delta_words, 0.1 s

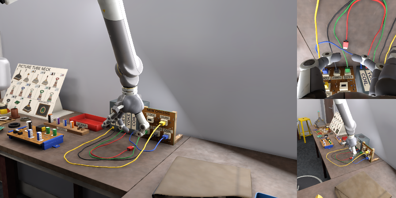R -58 393 1029, 4 99 12, -82 -3 58, 28, tips 0 -27 158, 30 125 157, 0 24 160, -30 125 157. Base. Camera 465, 1 23 97, 100 -3 0

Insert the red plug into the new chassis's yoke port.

R left 3 down 20 near 1 cw 1t500500500i500500500m500500500r500500500 B500500500
